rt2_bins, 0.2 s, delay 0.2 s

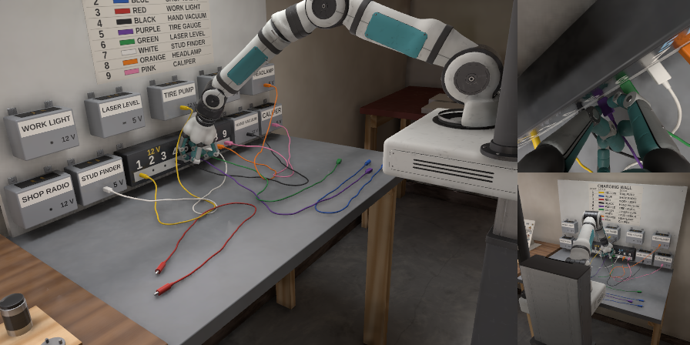R 844 149 80, 56 0 -83, -83 0 -56, 39, tips 0 28 99, 14 4 144, 16 22 109, -16 22 108, -15 4 144. Base. Camera -191 1038 526, 60 -71 -36, -78 -63 -5

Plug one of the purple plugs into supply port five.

0 128 128 126 128 128 128 192 128 128 128 128 128 128 128 128 128 128 128 128 128 128 128 128 128 128
